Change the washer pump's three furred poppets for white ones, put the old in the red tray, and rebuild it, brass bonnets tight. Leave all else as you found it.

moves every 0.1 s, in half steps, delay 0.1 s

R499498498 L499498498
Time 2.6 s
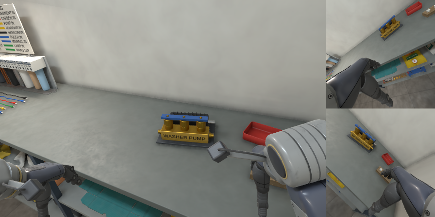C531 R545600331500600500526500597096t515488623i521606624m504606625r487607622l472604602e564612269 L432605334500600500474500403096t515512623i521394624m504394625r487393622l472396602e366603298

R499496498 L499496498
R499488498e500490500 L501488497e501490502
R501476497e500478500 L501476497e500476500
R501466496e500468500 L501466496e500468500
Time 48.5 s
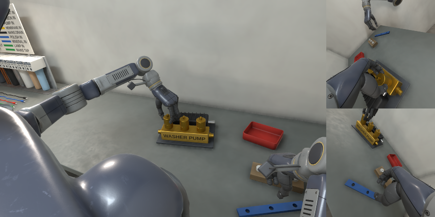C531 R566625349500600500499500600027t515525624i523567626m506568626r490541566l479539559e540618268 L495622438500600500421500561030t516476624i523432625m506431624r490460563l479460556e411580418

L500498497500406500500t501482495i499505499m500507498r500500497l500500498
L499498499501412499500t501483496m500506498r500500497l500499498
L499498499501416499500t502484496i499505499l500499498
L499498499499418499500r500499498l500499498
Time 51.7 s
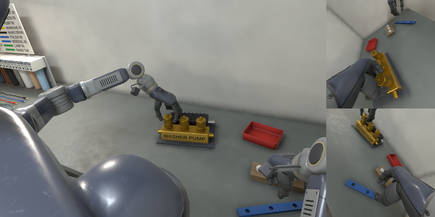C531 R566625349500600500499500600027t515525624i523567626m506568626r490541566l479539559e540618268 L495622438500600500404500529041t515481624i524426625m506425625r490459566l479461559e401581419

L499498499501548499500t500501500i500504500m500504500
L499498499501498501500t499496499i500501500m500501500
L497498500501446501500t500484497i499505499m500505499r500500499l500500498
L496498499501412501500t502471492i499511497m500510496r500500497
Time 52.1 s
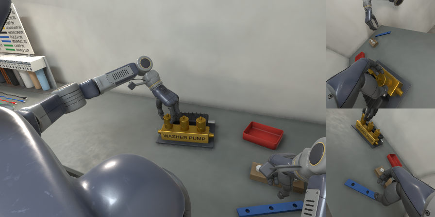C531 R567625349500600500499500600027t515525624i523567626m506568626r490541566l479539559e540618268 L495621438500600500420500559035t516480625i524431625m506430625r490459566l479461559e410579419

L497498497500408500500t504466488i498514496m500514495l501500497e429494501
L498498496500414497500t504473492i498512497m500511496r500500497l501499497
L501496496501416499500i498513496m500513495r500500497
L501496496500418500500t504476493i499512497m500513496l501499498
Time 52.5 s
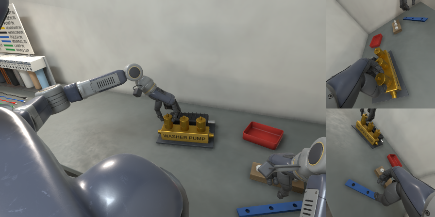C531 R566625349500600500499500600027t515525624i523567626m506568626r490541566l479539559e540618268 L495622438500600500400500498030t514476624i524431625m506430625r490459562l479461556e395578419

L500498497500420500500t504480495i499510498m500510497r500499497l500500498
L498498496500418500500t505482496i499508499m499508498l500500498
L498498496500414500500t505484497i499507499m499508498r500499497l500500498
L500498497500408500500t505487497i499506498m500507498l500499498
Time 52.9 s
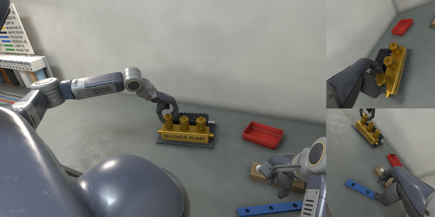C531 R566625349500600500499500600027t515525624i523567626m506568626r490541566l479539559e540618268 L495621438500600500420500439031t513476624i524431625m506430625r490459559l479460553e395572420

L500500497501400501500t504490498i499506499m500506498r500499498e583488500
L500500497500394503500t503492498i499505499m500505498l500499499
L500498497499390501500t503490498i499506499m500507498r500499499l500499499e607498484
L497498497499390501500t503489498i499507499m500508498
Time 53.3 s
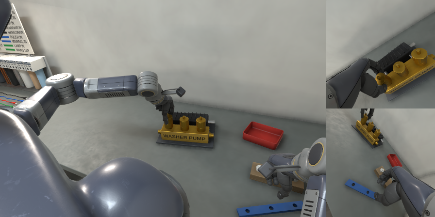C531 R566625349500600500499500600027t515525624i523567626m506568626r490541566l479539559e541619268 L495621438501600500483500401031t515476624i524430625m506429625r490458557l478459551e411570419

L497498497500390503500t503487497i499508498m500509497e612506464
L497500494500410503500t501492499i499504499m500505499
L497500494500454503500t500499500i499500500m499500500
L497500494499506501500t500501500i500498500m500498500
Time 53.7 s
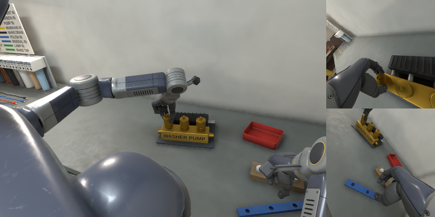C531 R567625349500600500499500600027t515525624i523567626m506568626r490541566l479539559e539617268 L495621438501600500557500418031t515476624i524431625m506430625r490457556l478458551e432571413

L496500496500556500500t500503500i500498500m500497500e458494521
L496500499500584500500t499504500i500497500m500497500
L496498499500594500500t500505500i500497500m500496500r500501502l500501501e416490527
L496496499500594500500r500502504l500500503
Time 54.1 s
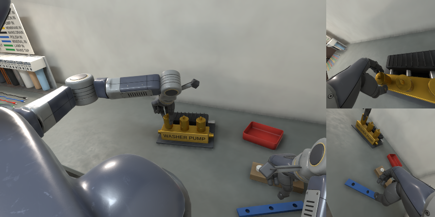C531 R566625348500600500499500600027t515525624i523567626m506568626r490541566l479539559e540618268 L495621438500600500528500404038t515479625i524427626m506426626r490457556l478458551e424570416

L497498497500594500500t500502500m500500499r500501503l500501503
L499500499500594500500m500501500r500501506l501502506e411506509
L497498500500594500500
L496496502499592499500r500501504l500500503
